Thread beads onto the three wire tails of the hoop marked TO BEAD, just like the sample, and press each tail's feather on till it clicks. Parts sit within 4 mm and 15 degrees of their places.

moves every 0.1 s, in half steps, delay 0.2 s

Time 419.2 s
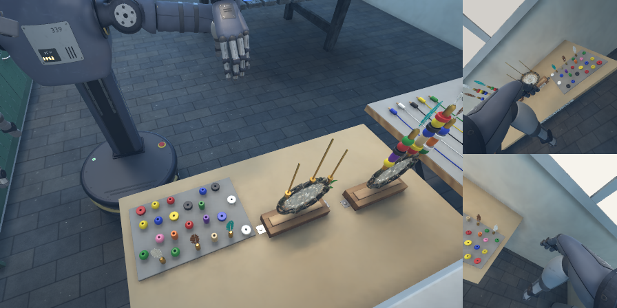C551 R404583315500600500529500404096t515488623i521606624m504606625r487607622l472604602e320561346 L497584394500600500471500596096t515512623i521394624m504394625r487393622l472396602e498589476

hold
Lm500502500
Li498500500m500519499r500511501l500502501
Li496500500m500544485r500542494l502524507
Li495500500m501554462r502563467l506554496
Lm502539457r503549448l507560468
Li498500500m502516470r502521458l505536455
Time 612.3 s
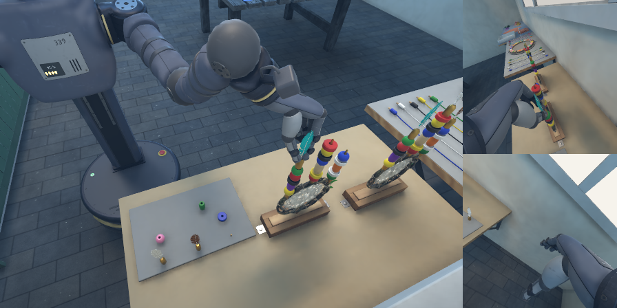C551 R371583292500600500541500409096t515488623i521606624m504606625r487607622l472604602e288569325 L534585319514594468407501462000t515463624i517446626m507457570r490460562l479461557e473592379

hold
L500504500m500500497r500499497l500499498
L500508498
L500512498i502510496m500500497l500499498
L500516498
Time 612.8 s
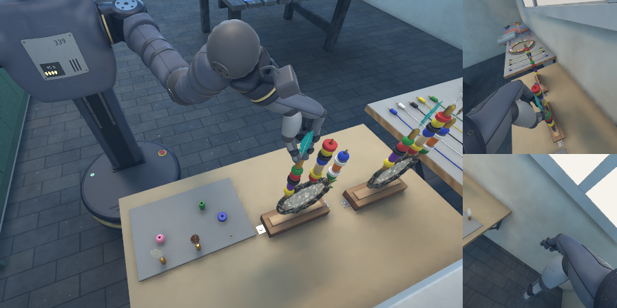C551 R371583292500600500541500409096t515488623i521606624m504606625r487607622l472604602e288569325 L534585319514594468407501462000t515463624i516446626m507457566r490459558l479460553e473592379

L502520496t501492498i501508497m500499499r499499499l500499499
L502524496
L502524496
Lm500500501r500499501l500500501
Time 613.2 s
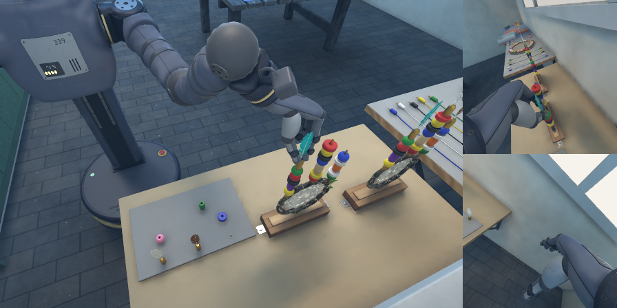C551 R371583293500600500541500409096t515488623i521606624m504606625r487607622l472604602e288569325 L534586318514593467407501462000t515463624i517446626m507456564r490458557l478459552e473593379

hold
hold
L502516496
L500508498
L500504498
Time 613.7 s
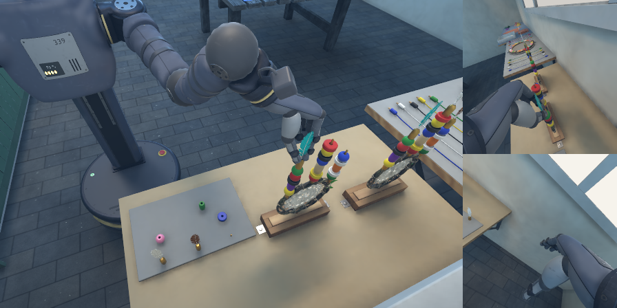C551 R371583293500600500541500409096t515488623i521606624m504606625r487607622l472604602e288569325 L534586319515593467407501462000t515462624i516446626m507456565r490458558l478459553e473593379

L500500498
L500498498
L500498500t502494498i501507498m500500501
L500498500t500498499i500502499m500500501
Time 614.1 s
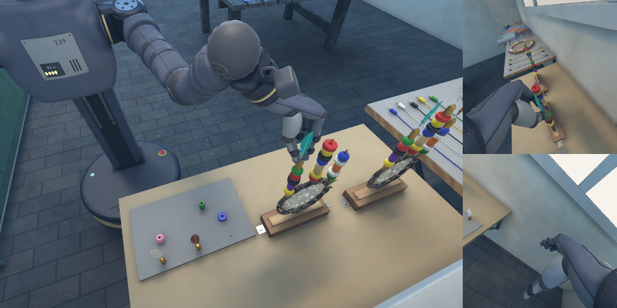C551 R371583292500600500541500409096t515488623i521606624m504606625r487607622l472604602e288569325 L534586318514594468407501462000t515463624i516446626m507456565r490458558l478459553e473592379

Lt500501500i500499500m500500499
L500498500t500502500i500498500m500500499
Lt501503500i500497500
Lt501504500i500496500
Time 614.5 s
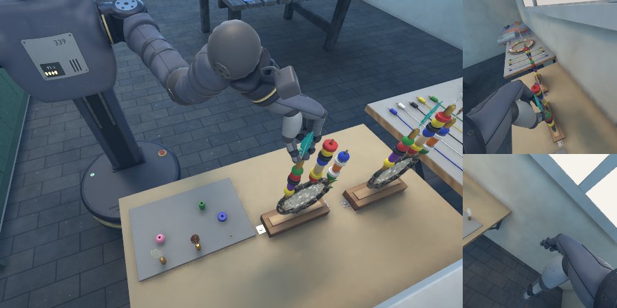C551 R371583292500600500541500409096t515488623i521606624m504606625r487607622l472604602e288569325 L534585318514594468407501462000t514464624i516444626m507456565r490458558l478459553e473592379

Lt500511500i499488500m500501504r500502503l500500502
Lt500509500m500500504r500501504l501503503
Lm500500503r500500504l501502503
Lm500500502r500500504l500500503
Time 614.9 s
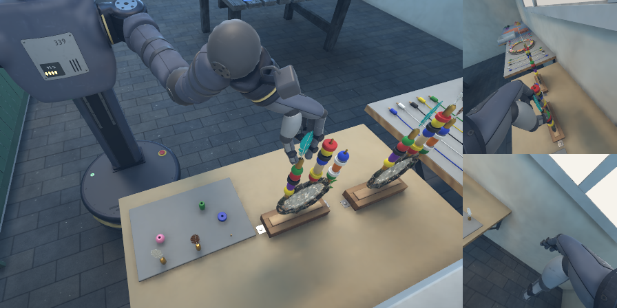C551 R371583292500600500541500409096t515488623i521606624m504606625r487607622l472604602e288569325 L534585318514594468407501462010t515472625i516436626m507457567r490459559l478459554e473592379

Lm500500502r500500502l500500503
Lm499500502r500500502
Lm499500502r500500502
Lm500500502l501500501
Lm500500502r500501501
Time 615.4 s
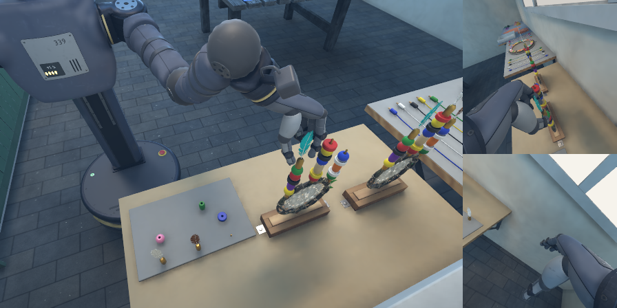C551 R371583292500600500541500409096t515488623i521606624m504606625r487607622l472604602e288569325 L534585318514594468407501462016t515475624i515431626m506456570r490459564l478461558e473592379

Lm500500502r500501501
L498498502m500500502
L495498514m500500502
L490496527
L482496545
L475498558
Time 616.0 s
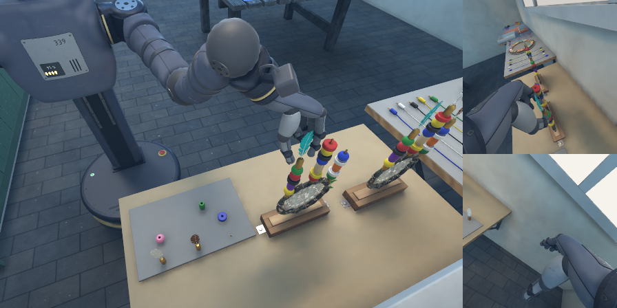C551 R371583292500600500541500409096t515488623i521606624m504606625r487607622l472604602e288569325 L533585319514594468407501462016t515475624i515431626m506457574r490460566l479461559e473593379

L469516562500506494500e498570522
L465538555499510488500e482594525
L467564531497514484500e471606532
L471582506496518480500
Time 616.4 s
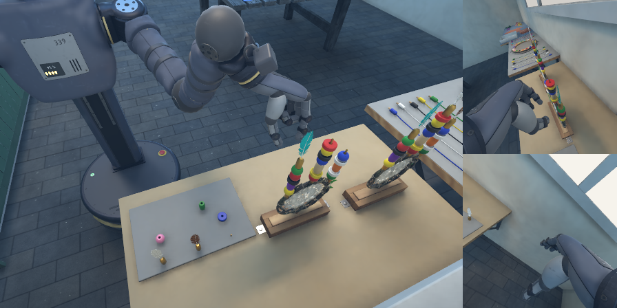C551 R371583292500600500541500409096t515488623i521606624m504606625r487607622l472604602e288569325 L528585330515593468407502464016t515475624i515431626m506457574r490460566l479461559e474603383

L475592488496520476500
L480592480496520476500
L482590476494520477500
L482586476494518477500
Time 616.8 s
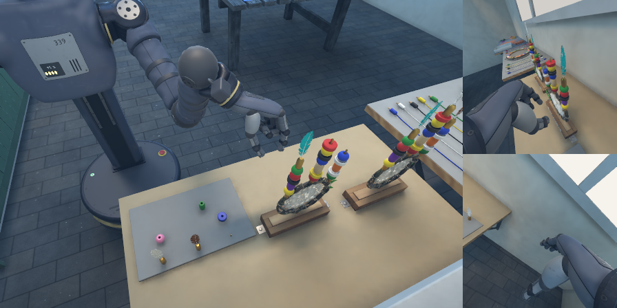C551 R371583292500600500541500409096t515488623i521606624m504606625r487607622l472604602e288569325 L523601333525589462404516475016t515475624i515431626m506457574r490460566l479461559e467626391

L484574481496516480500e483556559
L489556485497512486500e492536548
L495530492497508492500
L498512496
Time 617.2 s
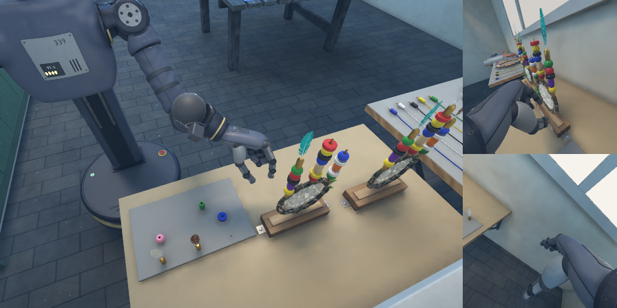C551 R371583292500600500541500409096t515488623i521606624m504606625r487607622l472604602e288569325 L519619328533583456406531487016t515475624i515431626m506457574r490460566l479461559e462641404

hold
hold
hold
hold
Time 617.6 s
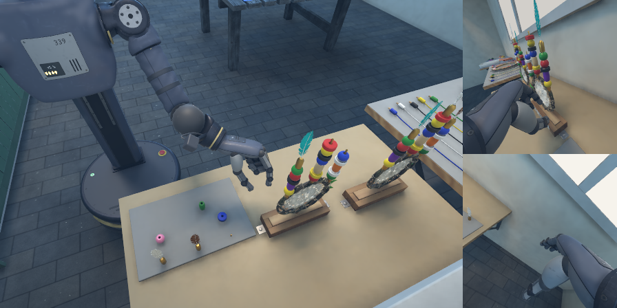C551 R371583292500600500541500409096t515488623i521606624m504606625r487607622l472604602e288569325 L518623327535581453407534490016t515475624i515431626m506457574r490460566l479461559e461643408

hold
L478504494502502504500t500498500i500501500
L453512486505504508500e496500496
L428520478507508511500t500499500e500498496
L416526475507510513500e506496496
L408528470509510517500e495496488
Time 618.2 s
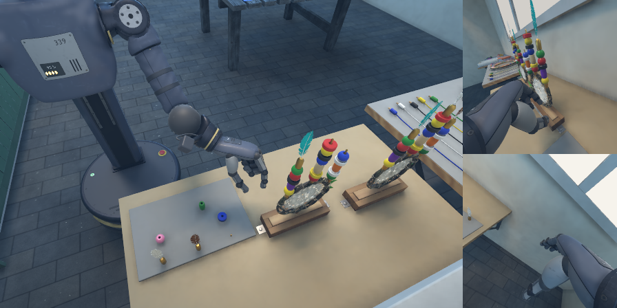C551 R371583292500600500541500409096t515488623i521606624m504606625r487607622l472604602e288569325 L514624325532583454405531492015t515474624i515432626m506457574r490460566l479461559e460644407

L408528468509510517500e495492482
L406530466509512517500e484494477
L410532467509512517500e468498473
L411532463509510517500e456498468
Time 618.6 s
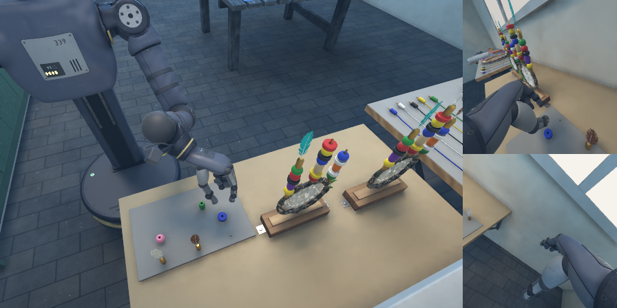C551 R371583292500600500541500409096t515488623i521606624m504606625r487607622l472604602e288569325 L494630319519588457402522500014t515474624i515432626m506457574r490460566l479461559e460642405

L413534457509510517500
L418536451509512517500
L428536446507510517500
L448532450505508510500
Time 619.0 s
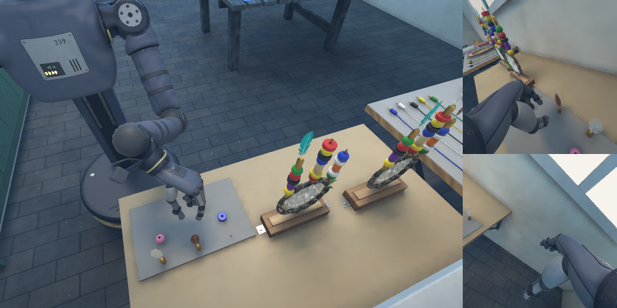C551 R371583292500600500541500409096t515488623i521606624m504606625r487607622l472604602e288569325 L475638311506592462401510509014t515474624i515432626m506457574r490460566l479461559e452642399

L469524459504506506500
L486512477
L497504490500500502500
hold
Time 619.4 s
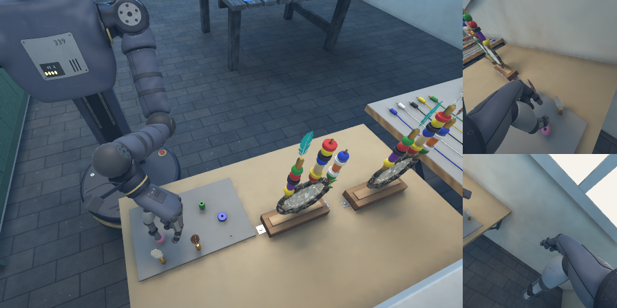C551 R371583292500600500541500409096t515488623i521606624m504606625r487607622l472604602e288569325 L462645301496594466401501515014t515474624i515432626m506457574r490460566l479461559e444640392

hold
hold
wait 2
L497526488e518496503
L496550476e520496502
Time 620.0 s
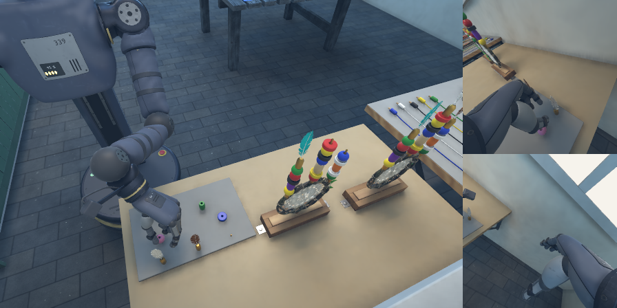C551 R371583292500600500541500409096t515488623i521606624m504606625r487607622l472604602e288569325 L462645300495594466401500515014t515474624i515432626m506457574r490460566l479461559e444639391

L498548472
L496530474
L496512480
L499504490t500496500i500506500
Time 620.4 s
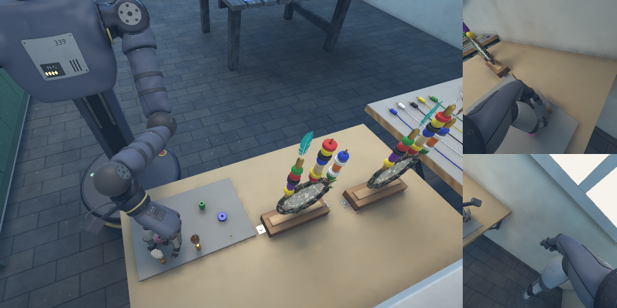C551 R371583292500600500541500409096t515488623i521606624m504606625r487607622l472604602e288569325 L461654295495594466401500515014t515474624i515432626m506457574r490460566l479461559e446638391

L500500496t500495500i500507500
L500502498t500495500i500508499
Lt500496500i501508499
Lt500496500i501506500
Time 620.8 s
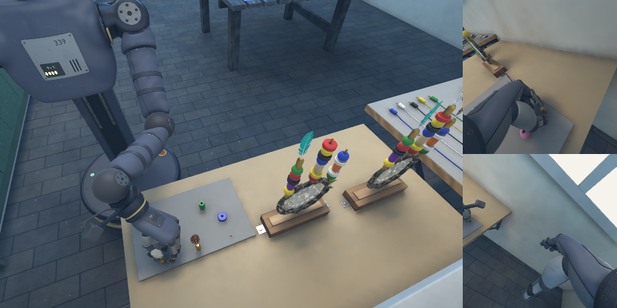C551 R371583292500600500541500409096t515488623i521606624m504606625r487607622l472604602e288569325 L461655293495594466401500515008t515470624i515438626m506457574r490460566l479461559e445637389

Lt500495500i501505500
L500498502t500496499i500503499
L500496500t501491497i501508496m500500497r500500498l500500498
L500490500t501486495i502513494r500500497
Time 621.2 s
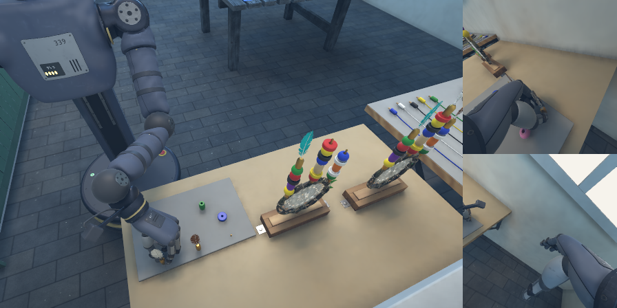C551 R371583292500600500541500409096t515488623i521606624m504606625r487607622l472604602e288569325 L461655293495594466401500515003t515467625i516443626m506457574r490460566l479461559e445637389

L500484500m500500497r500500497l501500497
L500478502t501486495i502514495m500500497r500500497
L502476504m500500497r500500497l501499498
L505472510m500500497r500500497l500500498
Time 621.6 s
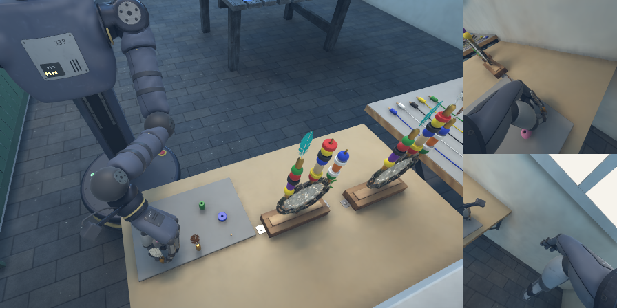C551 R371583292500600500541500409096t515488623i521606624m504606625r487607622l472604602e288569325 L461653293495594466401500515001t515466624i516443625m506456571r490460563l479461556e445637389

L514456519
L524438528t502486496m500500497r500499497l500500498
L539424533500498500500
L551420536m500500497r500499498l500499498e542478497
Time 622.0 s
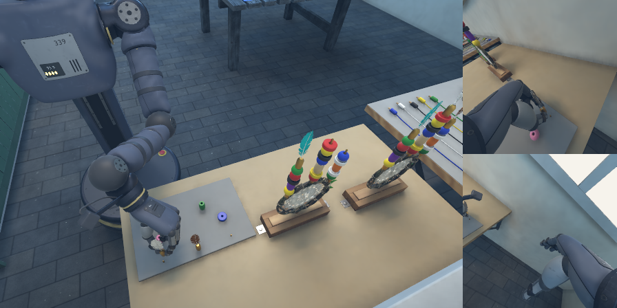C551 R371583292500600500541500409096t515488623i521606624m504606625r487607622l472604602e288569325 L463644296495594466401500515001t515466624i516444625m506456568r490460560l479461554e446636389

L559420537500498500500
L565422537500496500500m500499497r500499498
L569424536
L571428534502498500500r499499499l500499499
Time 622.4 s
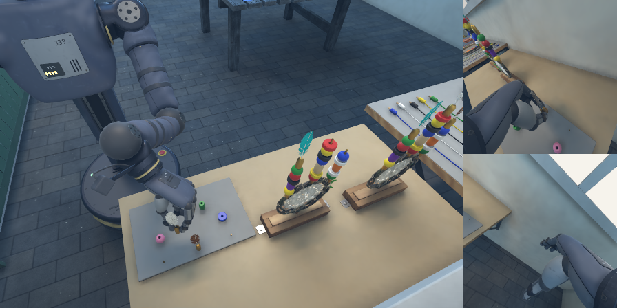C551 R371583292500600500541500409096t515488623i521606624m504606625r487607622l472604602e288569325 L474628303495594466401500514001t515466624i516444625m507456565r490459558l479460552e454632388

L574430532502496500500
L576432532
L578432532500496500500
L578434532e550454506
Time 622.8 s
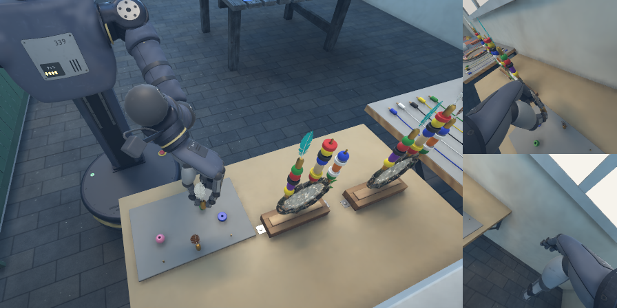C551 R371583292500600500541500409096t515488623i521606624m504606625r487607622l472604602e288569325 L487614310496594466401500512002t515466624i516444625m507455563r490458556l478459551e463625387

L580434531
L582436533500496498500
L580436531
L580436529500496500500
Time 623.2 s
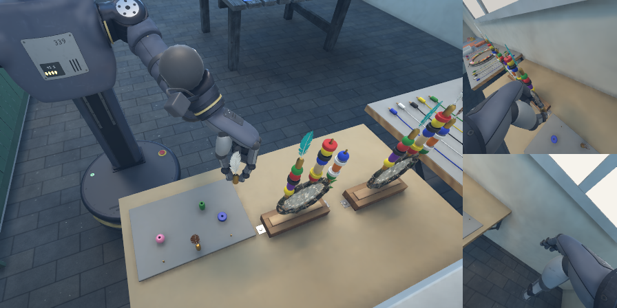C551 R371583292500600500541500409096t515488623i521606624m504606625r487607622l472604602e288569325 L507598317496594466400500510002t515466624i516444625m507455563r490458556l478459551e473615388

L582436529
L582438529498496500500
L584440527
L584442525500496498500
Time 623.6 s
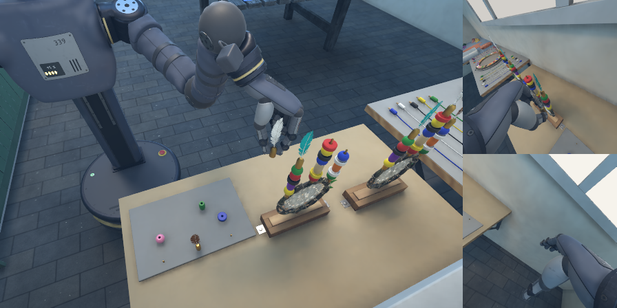C551 R371583292500600500541500409096t515488623i521606624m504606625r487607622l472604602e288569325 L524585324497594466400500507002t515466624i516444625m507455563r490458556l478459551e481603389

L577452518
L563466511
L542482501
L524496496
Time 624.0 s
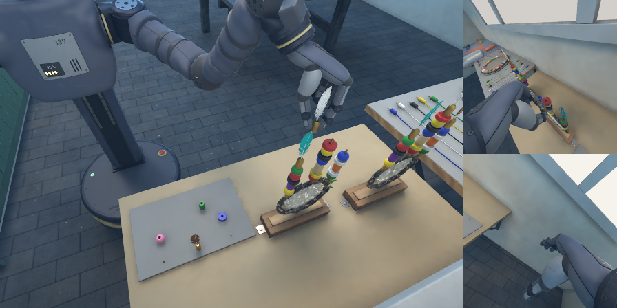C551 R371583292500600500541500409096t515488623i521606624m504606625r487607622l472604602e288569325 L541574328498594466400500505002t515466624i516444625m507455563r490458556l478459551e487589391

L510502495
L504502496
hold
hold
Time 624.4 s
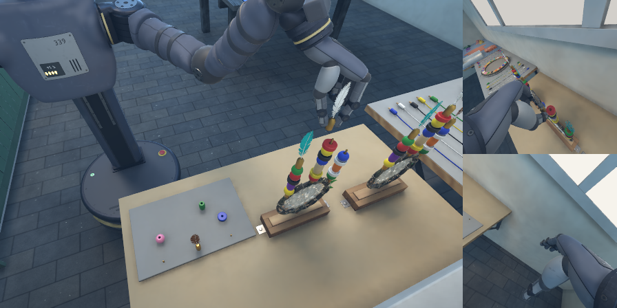C551 R371583292500600500541500409096t515488623i521606624m504606625r487607622l472604602e288569325 L546572328498594466400500505002t515466624i516444625m507455563r490458556l478459551e488584392

hold
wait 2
L503502488498500500500
L508504477
L508508479
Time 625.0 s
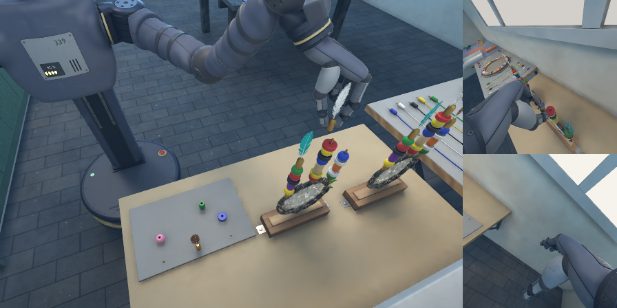C551 R371583292500600500541500409096t515488623i521606624m504606625r487607622l472604602e288569325 L546573328499594466400500505002t515466624i516444625m507455563r490458556l478459551e488584391

L507510491
L506512498
L504512500
L500510500
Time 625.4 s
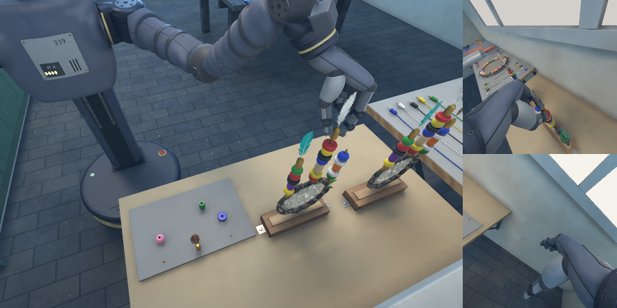C551 R371583292500600500541500409096t515488623i521606624m504606625r487607622l472604602e288569325 L548574324499594465400500505002t515466624i516444625m507455563r490458556l478459551e487582390

L500506500
hold
L500500502
hold
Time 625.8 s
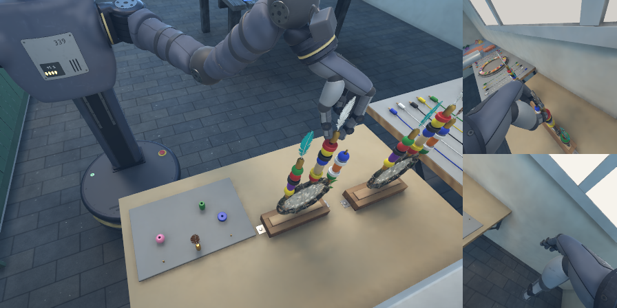C551 R371583292500600500541500409096t515488623i521606624m504606625r487607622l472604602e288569325 L548576324499594465400500505002t515466624i516444625m507455563r490458556l478459551e487584390

hold
L500504500t502489497i502510497r500499500
Lt501496499i501503499
Lt500501500i500499500r500501500
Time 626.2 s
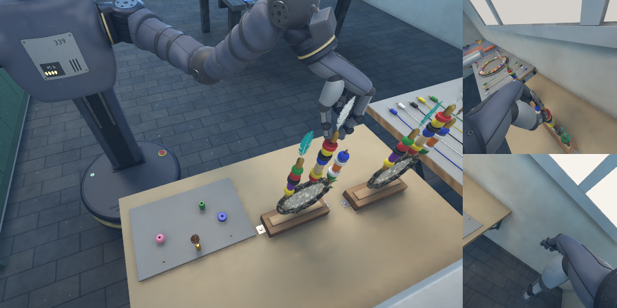C551 R371583292500600500541500409096t515488623i521606624m504606625r487607622l472604602e288569325 L548576324499594465400500505002t515466624i516444625m507455563r490458556l478459551e487584391

L498496500t500502500i500498500r500501500
L496488500t500503500i499497500
L496482498
L496486498i499497500m500500501r500500501l500500501
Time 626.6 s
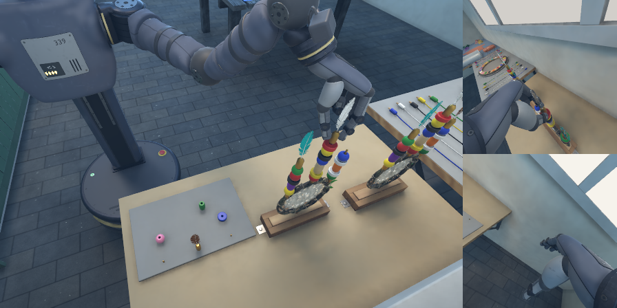C551 R371583292500600500541500409096t515488623i521606624m504606625r487607622l472604602e288569325 L548576324499594465400500505005t515468624i516441626m507455563r490458556l478459551e487585391

L498496500t500499500m500501505r500500503l500500503
Lt500499500m500501504r500501504l500501503
Li500499500m500501507r500501507l501502505
Lm500500504l501501503
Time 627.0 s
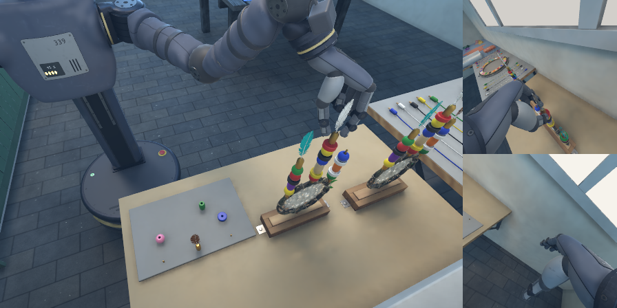C551 R371583292500600500541500409096t515488623i521606624m504606625r487607622l472604602e288569325 L547574324499594465400500505007t515469624i515438626m507456566r490458558l478459553e487583390

Lm500499504r500500504l500500503
Lm500500502r500500502l500500502
L502498502m500500502
Lt500496500i501505500m499500503r500500501l501501502
L500498502t500495500
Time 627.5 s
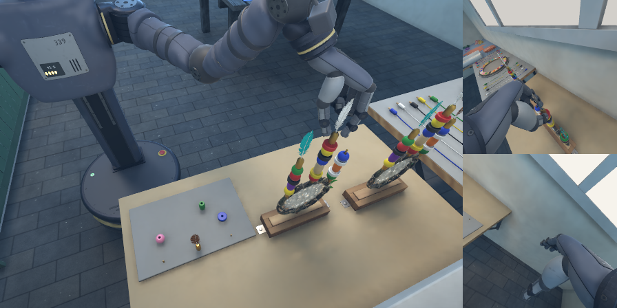C551 R371583292500600500541500409096t515488623i521606624m504606625r487607622l472604602e288569325 L547574324499594465400500505007t515469624i515437626m507456571r490460565l478460558e487583390

Lt500495500i501506500
Lt499495500i500506500
Lt500495500
Lt500497498i500504498
